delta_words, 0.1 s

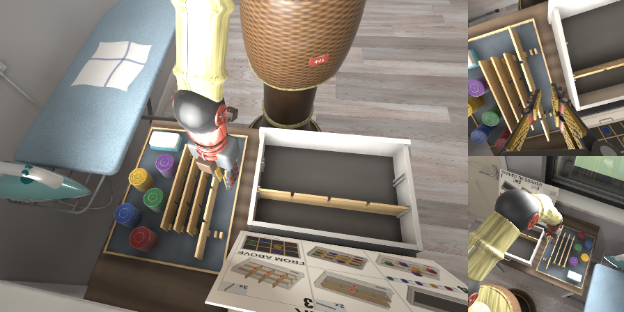R -88 598 266, 1 100 0, 92 0 -40, 23. Camera 728, -9 87 48, 99 11 0

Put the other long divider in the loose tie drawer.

R left 29 down 2 away 6 ccw 9
